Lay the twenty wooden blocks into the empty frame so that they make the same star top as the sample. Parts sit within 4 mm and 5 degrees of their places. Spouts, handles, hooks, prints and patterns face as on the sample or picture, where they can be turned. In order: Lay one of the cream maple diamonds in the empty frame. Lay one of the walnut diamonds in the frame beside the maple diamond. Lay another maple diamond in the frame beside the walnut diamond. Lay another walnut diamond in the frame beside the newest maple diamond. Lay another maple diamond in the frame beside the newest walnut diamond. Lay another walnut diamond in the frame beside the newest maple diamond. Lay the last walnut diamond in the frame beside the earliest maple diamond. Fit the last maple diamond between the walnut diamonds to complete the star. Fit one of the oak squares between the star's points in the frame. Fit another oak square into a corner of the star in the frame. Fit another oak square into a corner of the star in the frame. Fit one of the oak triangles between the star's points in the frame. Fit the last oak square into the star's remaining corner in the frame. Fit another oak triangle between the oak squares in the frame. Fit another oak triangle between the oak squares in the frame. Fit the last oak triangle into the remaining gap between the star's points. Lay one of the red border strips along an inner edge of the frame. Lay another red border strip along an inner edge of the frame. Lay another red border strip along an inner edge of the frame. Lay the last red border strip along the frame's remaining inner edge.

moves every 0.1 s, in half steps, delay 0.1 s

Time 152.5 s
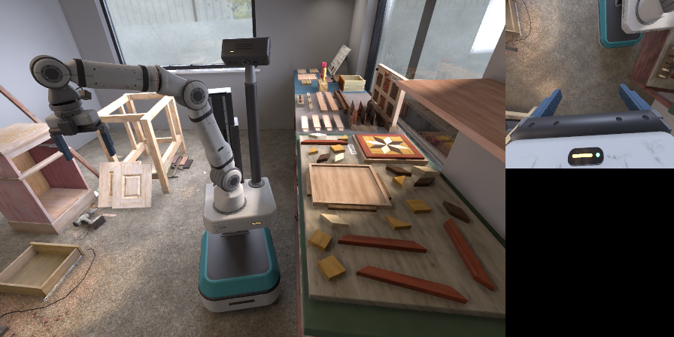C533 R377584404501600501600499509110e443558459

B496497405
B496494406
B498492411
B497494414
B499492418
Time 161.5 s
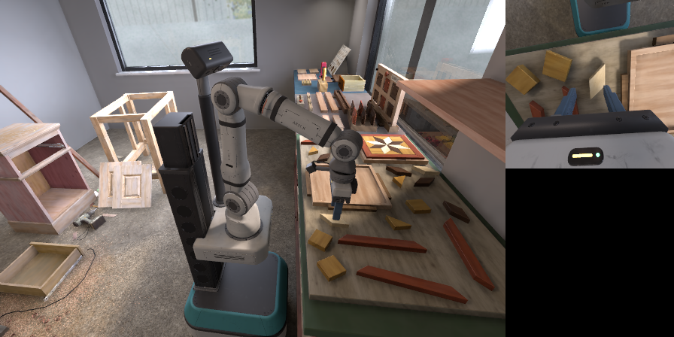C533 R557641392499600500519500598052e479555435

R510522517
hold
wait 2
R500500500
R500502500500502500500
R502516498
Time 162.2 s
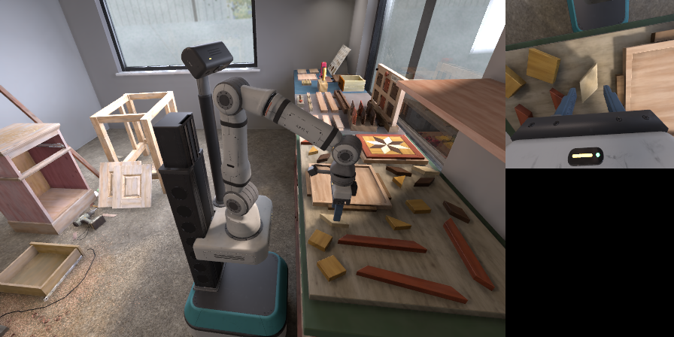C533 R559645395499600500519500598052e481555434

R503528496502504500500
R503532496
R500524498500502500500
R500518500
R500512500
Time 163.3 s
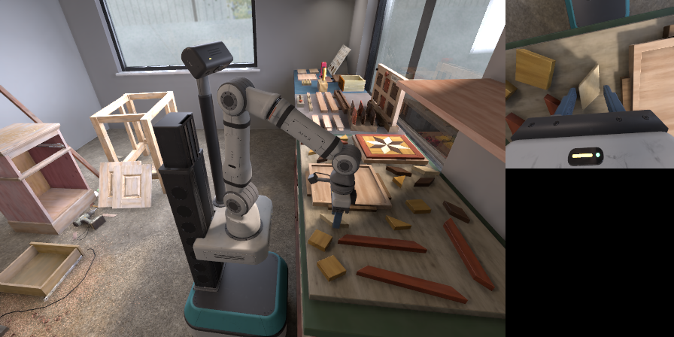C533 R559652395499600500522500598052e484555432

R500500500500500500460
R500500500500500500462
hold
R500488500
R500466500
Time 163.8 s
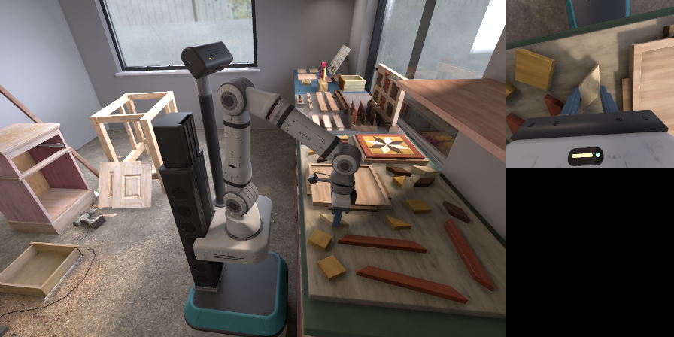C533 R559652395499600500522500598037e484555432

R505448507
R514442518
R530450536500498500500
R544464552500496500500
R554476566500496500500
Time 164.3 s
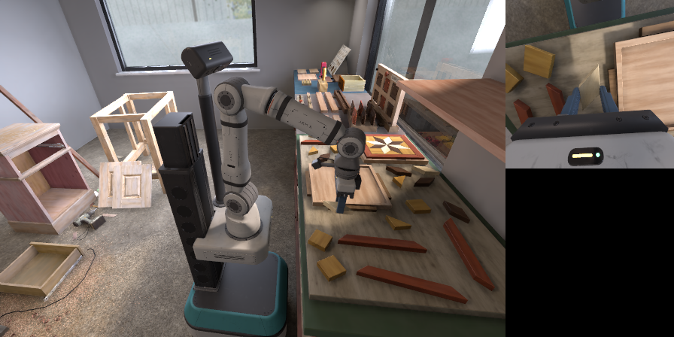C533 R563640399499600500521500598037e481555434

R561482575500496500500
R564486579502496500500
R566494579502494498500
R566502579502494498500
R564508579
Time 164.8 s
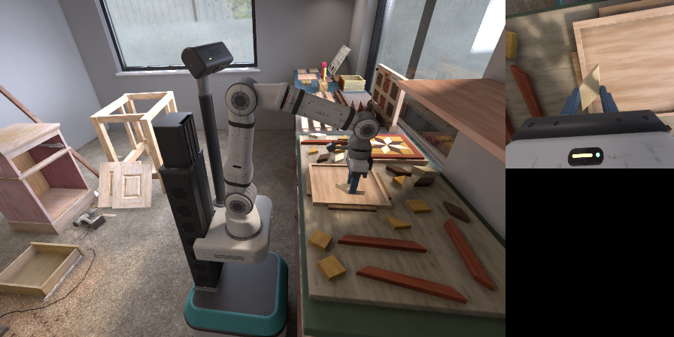C533 R579637418499600500517500599037e489556433

R565516577500496500500
R561520573500496500500
R551520561500496500500
R536516545
R523510527502498498500
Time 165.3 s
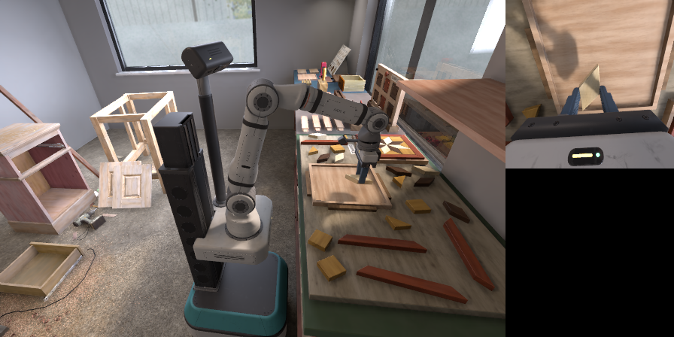C533 R593641436498600499513501599037e503558435

R510504513
hold
hold
hold
R498508498
R498516498
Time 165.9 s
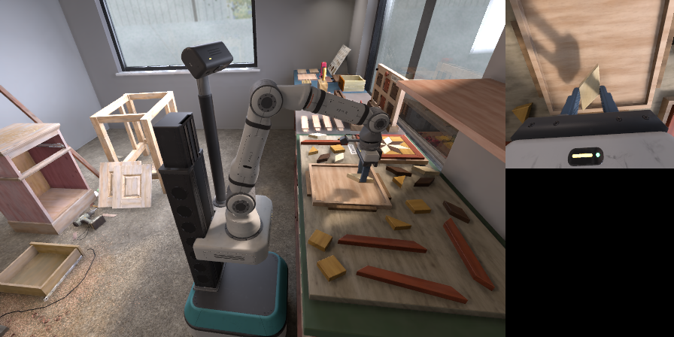C533 R595642438499600500513500599037e506559436

R498522498
R500522500498500500500
R500524500
R500524500
R500518498
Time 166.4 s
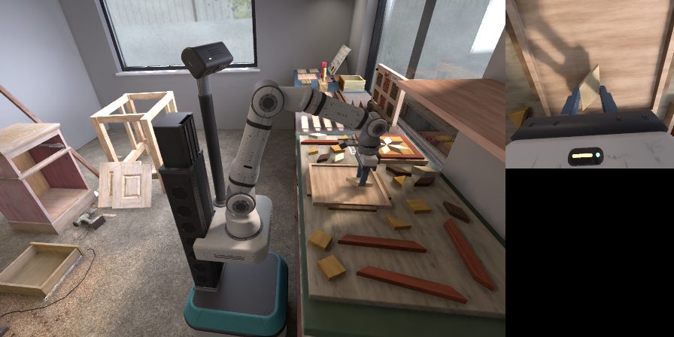C533 R595647438499600499513501599037e507559436

R500510500
hold
hold
hold
R500500500500500500510
R500500500500500500506
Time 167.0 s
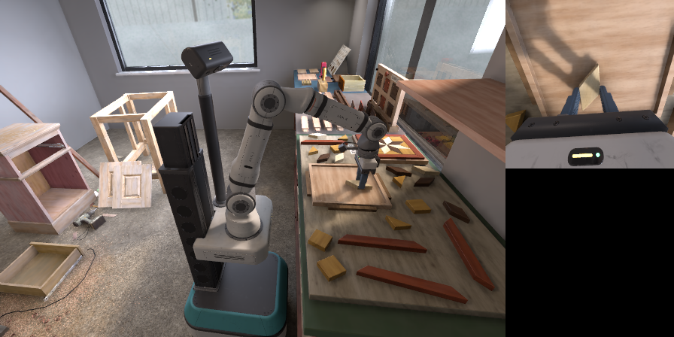C533 R595650438499600499513501599037e508560436

hold
hold
hold
hold
R498478500
R502462500500500500509
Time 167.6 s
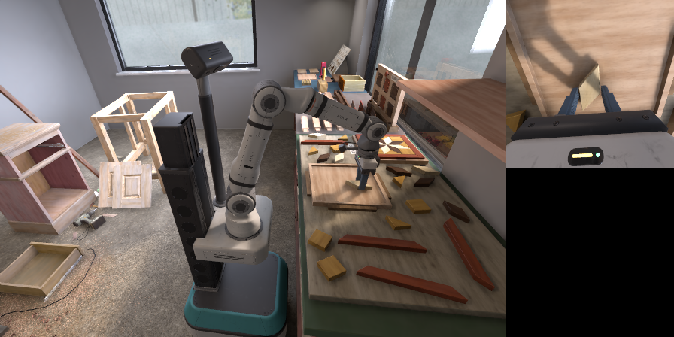C533 R595650438499600499513501599043e508560436

R514462500500494500500
R534478500500488498500
R556484503500480498500
R574482504501474496500
R590482506501468494500
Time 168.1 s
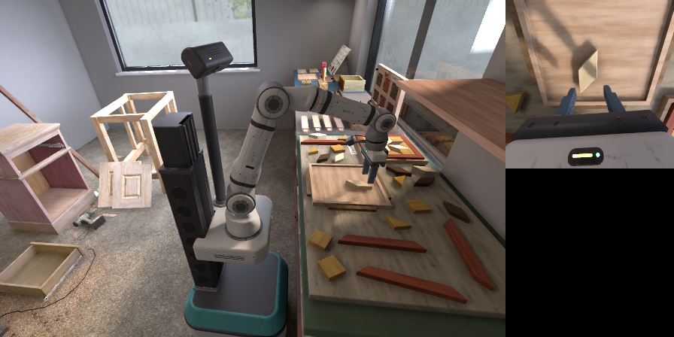C533 R603642439500600500503500600052e511561436

R598484505501466492500
R600494505501464494500
R600506505501464494500
R600514507501464494500
R600512507501464492500
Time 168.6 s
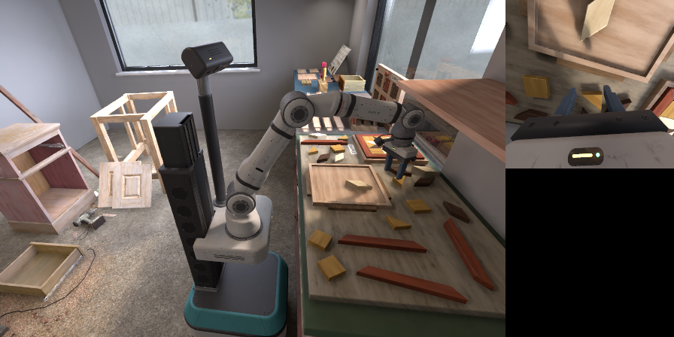C533 R627641440504600501473500596052e530569436

R600504507503464492500
R598498505503466492500
R592504506503468494500
R584514505503470494500
R568516505503476496500
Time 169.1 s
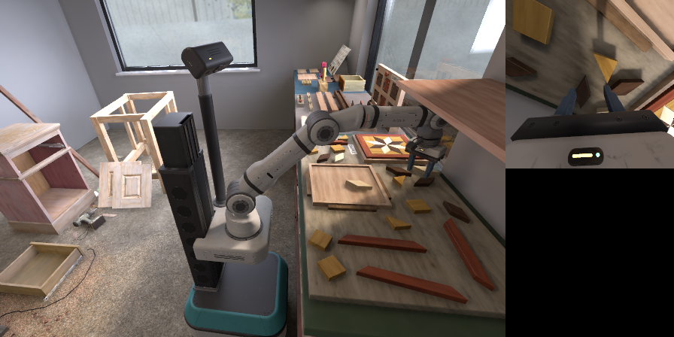C533 R652642442508599506445500584052e552587436

R548510502503482496500
R526504503
hold
hold
R498500500
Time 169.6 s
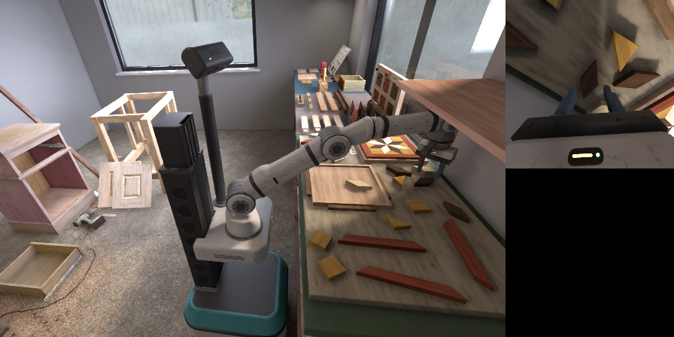C533 R660644443509599508437500577052e563601436

hold
hold
R502516500500498500500
R504530499500496500500
R504536499
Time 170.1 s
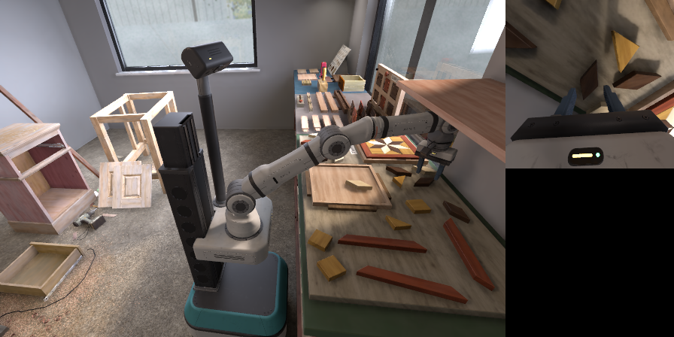C533 R660646442509599508436500577052e563600436

R500526498
R500516500
R500510500
R500506500
hold
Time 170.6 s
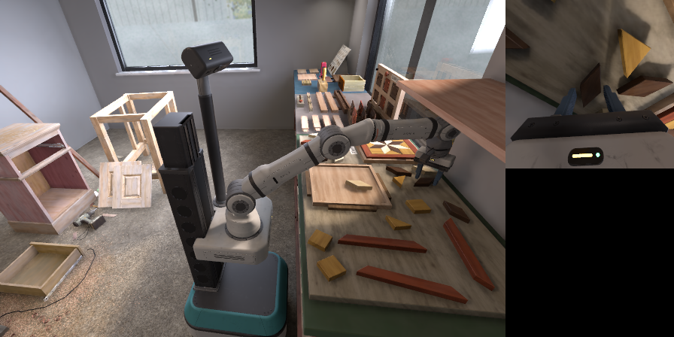C533 R661652442509599508435500576052e563600436

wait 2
R500500502500500500460
R500500502500500500460
R500500500500500500460
R500498498500500500460
R498498500500500500490
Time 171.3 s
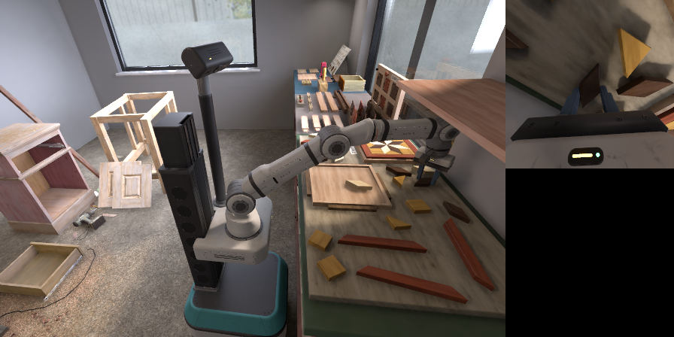C533 R661652442509599508435500576038e563600436

R498500500500500500490
R500496500500500500490
R500476500
R496458501
R481454504
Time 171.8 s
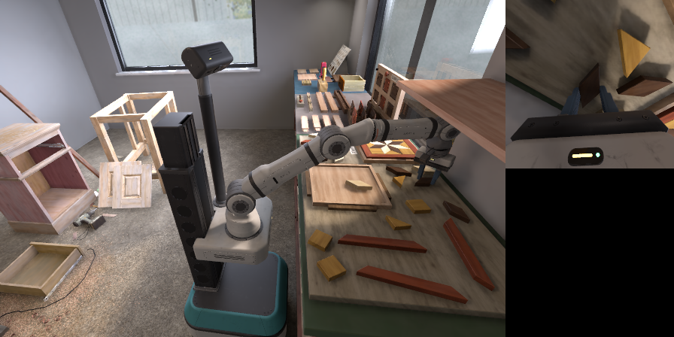C533 R661650442509599508435500576037e563600436

R461464503
R432474507
R410480508500502500500
R394488512
R386490511500502500500
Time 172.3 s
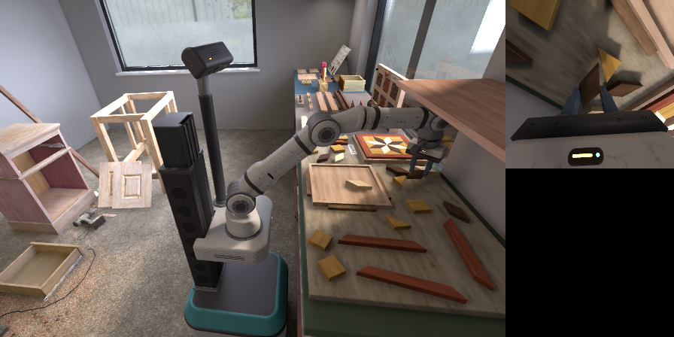C533 R649642444510599508436500577037e550585436

R381488513
R381480513500502502500
R381480513500502502500
R383486513500502502500
R390500512500502502500
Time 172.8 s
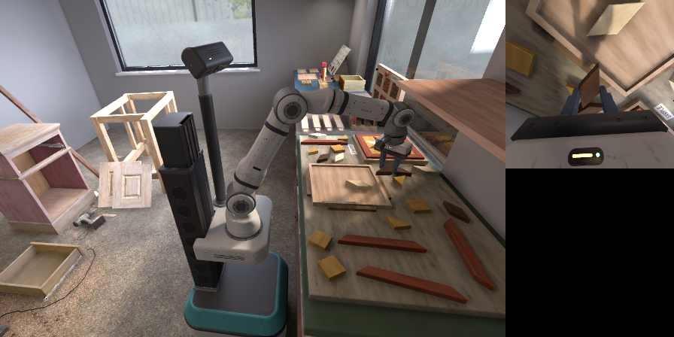C533 R620639447510599508437500578037e522565437

R400514511500502502500
R420518508
R443514507
R471508502
hold
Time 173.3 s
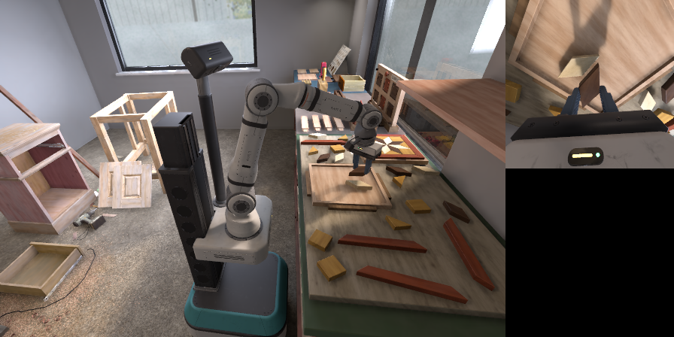C533 R597641449510599508438500578037e502558437

hold
hold
hold
R500508502
R500518502
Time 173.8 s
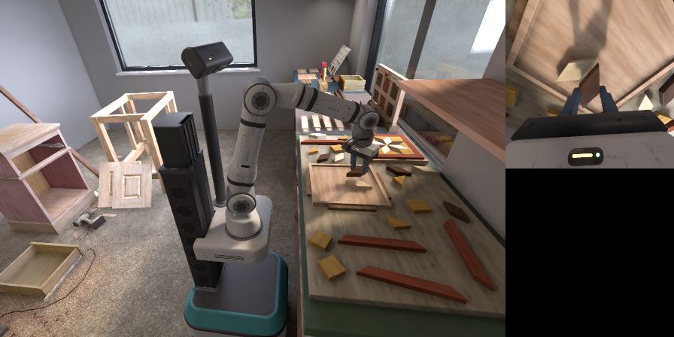C533 R596641449510599508438500578037e501558437

R502524502
R502524500
R500524500
R498522498
R498516498
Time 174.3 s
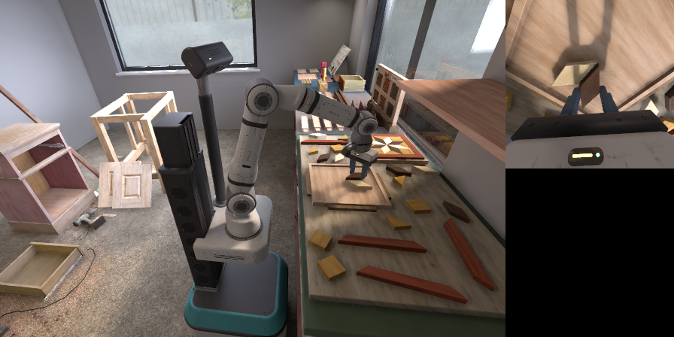C533 R596647449510599508438500578037e503558437

R500510498
hold
hold
hold
R500500500502500500510
R500500500502500500506
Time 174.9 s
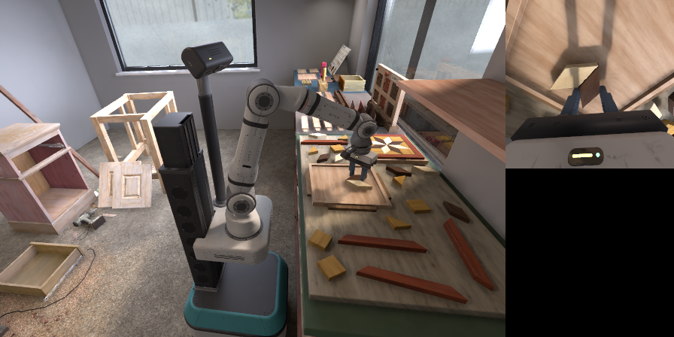C533 R596649449510599508438500578037e503558437

hold
hold
hold
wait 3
R500482500
R502466500500502500509
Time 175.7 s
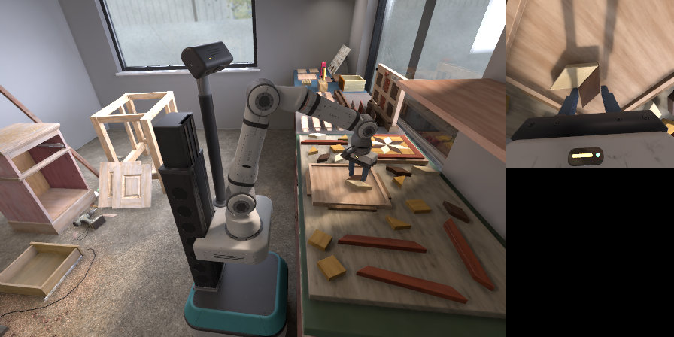C533 R596649449509599509438499578043e504558437

R514466504500506498500
R533480506503512496500
R557488510505520493500
R577484512505526491500
R591482516506530489500
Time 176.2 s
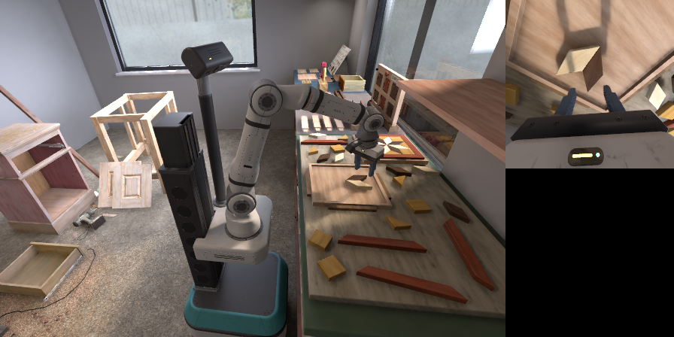C533 R604643450514599509446500584052e506559437

R598482519506532487500
R601484517506534485500
R601488517506534485500
R603494517504534484500
R601498517504534484500
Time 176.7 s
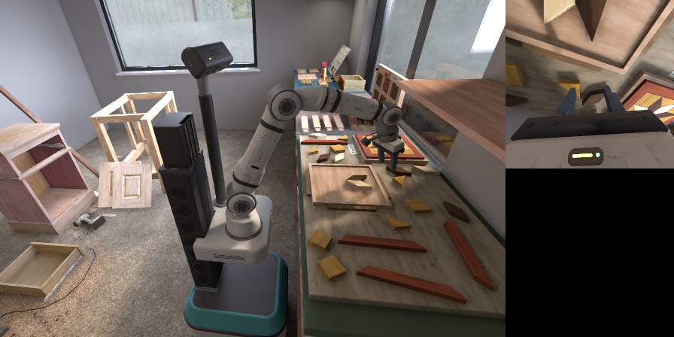C533 R629639455527596508473500596052e520564439

R601500515502534484500
R601504513502534484500
R601510515500534484500
R599514515500534484500
R595516512498532486500
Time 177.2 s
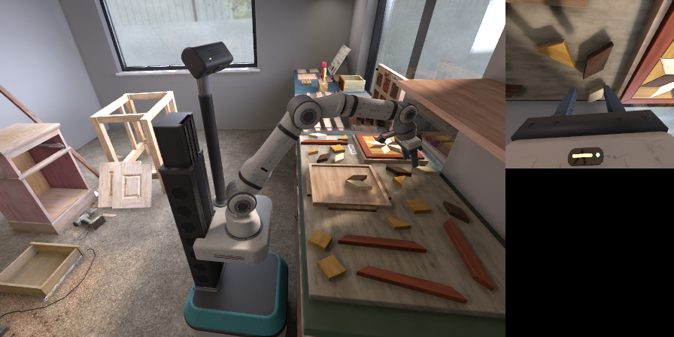C533 R654640459540592499502500600052e538575444

R585516511498530486500
R567512509497524490500
R548508506499516492500
R526504503499508494500
hold
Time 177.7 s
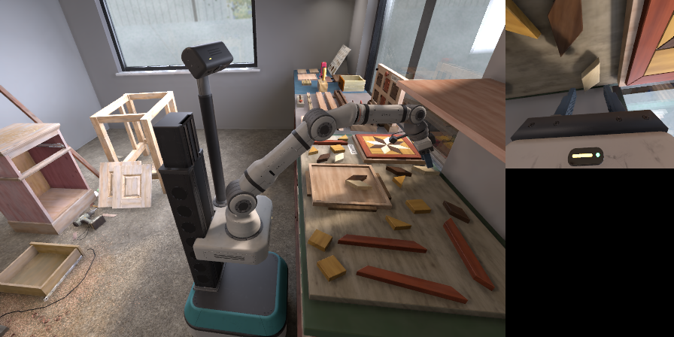C533 R672644461547588488523501597052e553589449

hold
hold
hold
R500514500500500502500
R500530498502498502500
R502536498
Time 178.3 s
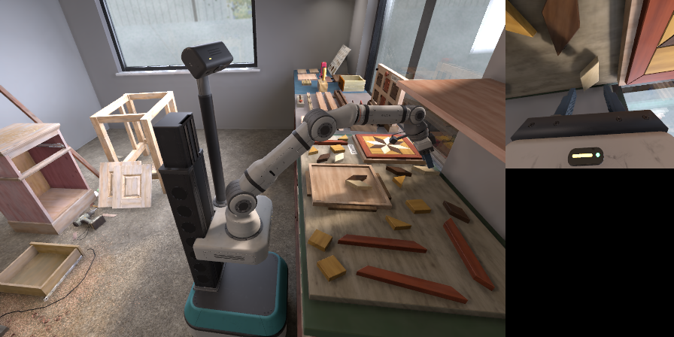C533 R672644461547587488524501597052e553590450

R500528498
R500518502
R498512502
R498504500
R500500500
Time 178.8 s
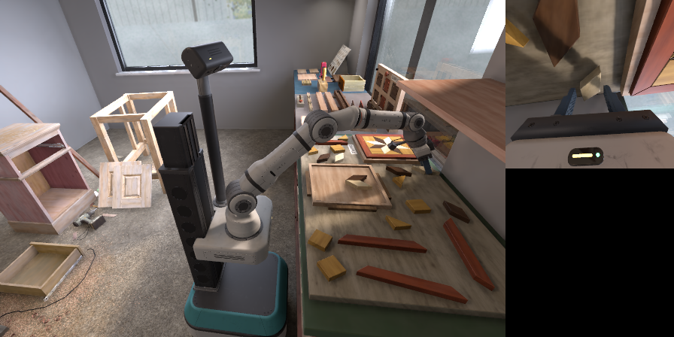C533 R672651461547588489523500597052e554591450

hold
hold
hold
R500500500500500500460
R500500500500500500460
R500500500500500500460
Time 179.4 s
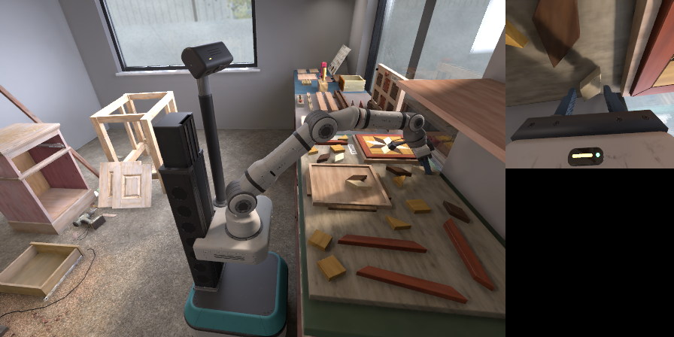C533 R672651461547588489523500597048e554591450

R498498500500500500460
R498498500500500500490
R500498500500500500490
R500488500500500500490
R500468500
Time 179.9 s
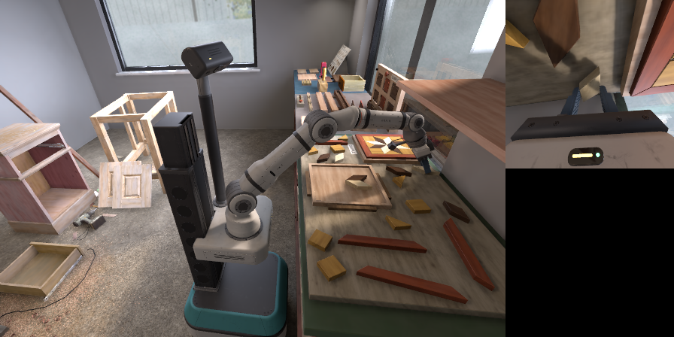C533 R672651461547588489523500597037e554591450

R490448499500506500500
R474442497500514500500
R450450495498524500500
R426460494498536500500
R410472492500546500500
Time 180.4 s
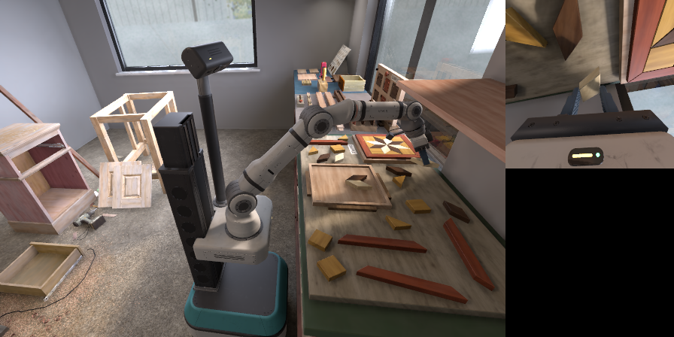C533 R666639460545587483534501594037e550586450

R398478491500552500500
R392484490500556502500
R388486491500556502500
R388492491500556502500
R388496491500556502500
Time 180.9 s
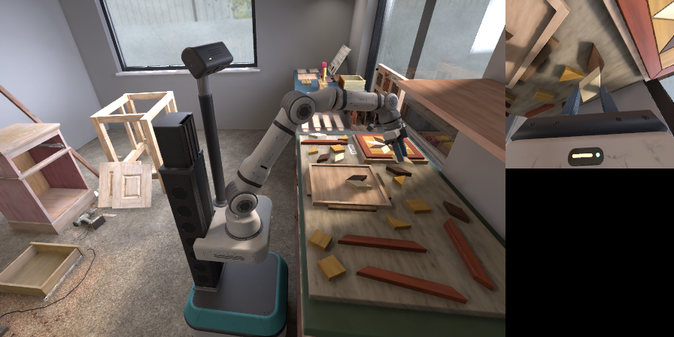C533 R640635458533587464572501569037e534573451

R388502493500558502500
R388506493500558502500
R386510493500558502500
R386514495500556502500
R390516496500554502500
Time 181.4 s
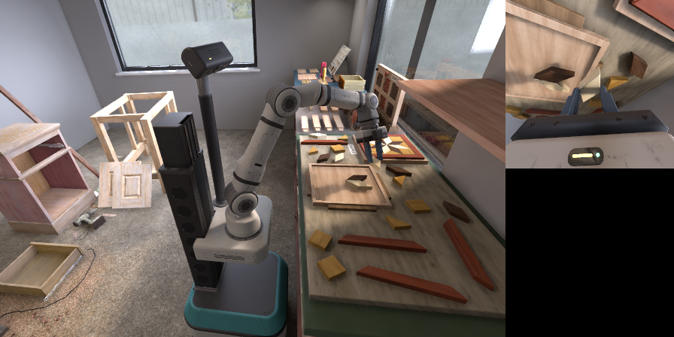C533 R612636456512587452596501527037e521566451

R396518496500552502500
R411516498502544502500
R434514499502534502500
R460508501502522502500
R482504500
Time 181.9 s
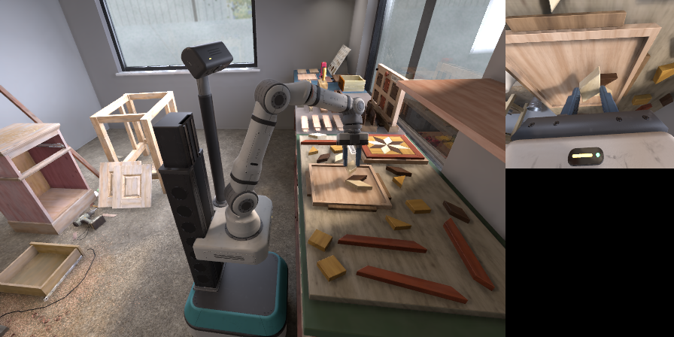C533 R590639455494587451599502490037e512562449

hold
R500500500500500500500
hold
R500502500
R500512502
R502522502500500498500
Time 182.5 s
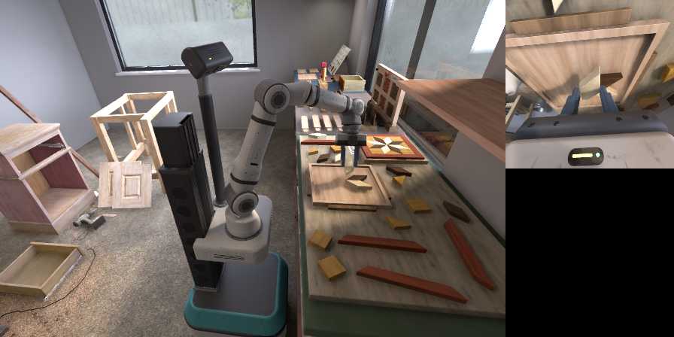C533 R589640455492587451599502487037e511562449

R502528502
R502524500
R500516500
R500508500
R500504500
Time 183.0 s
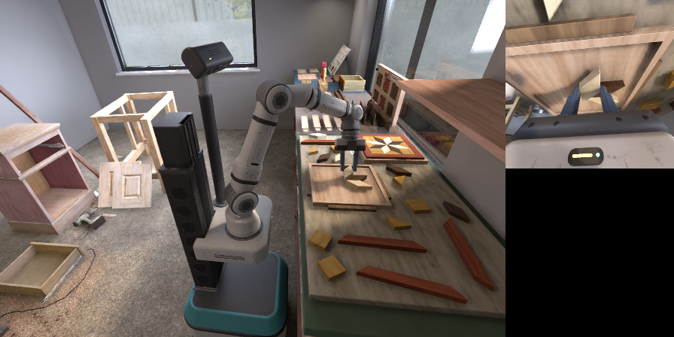C533 R589645455493587451599501487037e513562449

R502504500
R500504498
hold
hold
hold
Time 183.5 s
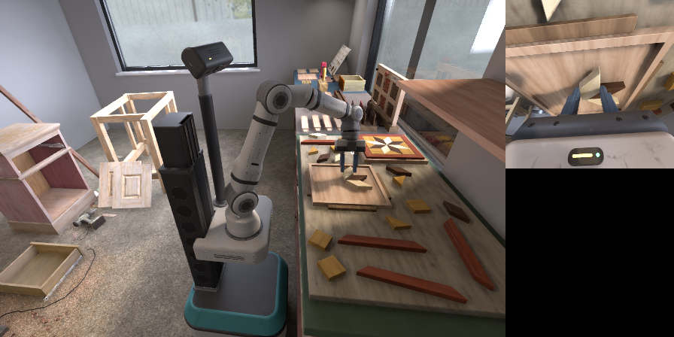C533 R589646455493587452599501487037e513562449

R500500500500500500510
R500500500500500500506
hold
hold
hold
hold
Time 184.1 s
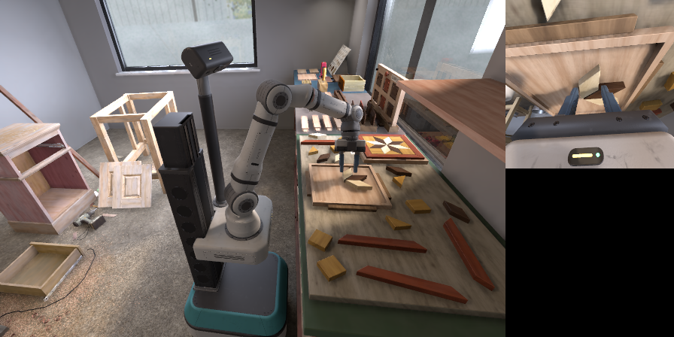C533 R589646455493587452599501487043e513562449

R500492500
R502486498500498500509
R515484490500494500500
R531488476502490500500
R556494457506486499500
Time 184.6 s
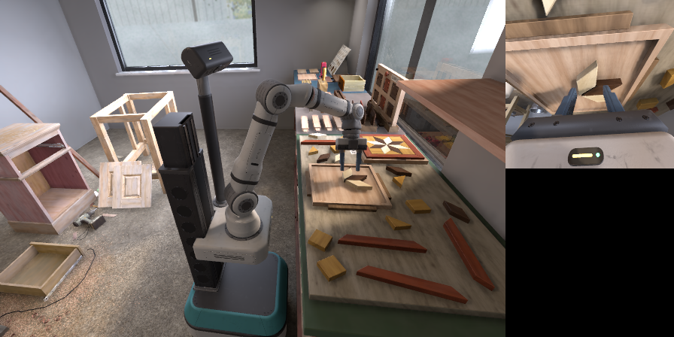C533 R591644454494587451599501490052e513562449

R572498443508480499500
R585500433508476499500
R592502427508474499500
R596500426510472499500
R596500426510472501500
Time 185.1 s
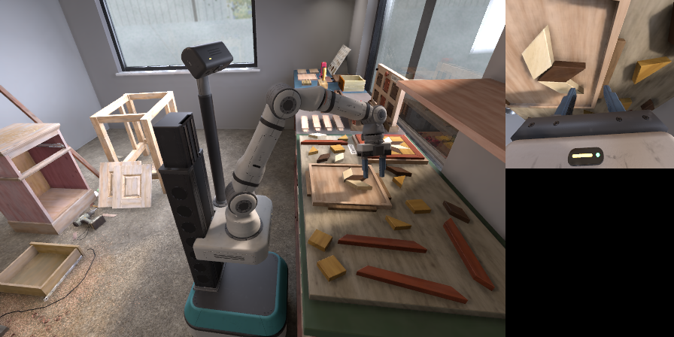C533 R611644439502591458600501508052e520565445

R596500426508472501500
R596500426508472501500
R594500426510472501500
R594500426510474501500
R594500426508474501500
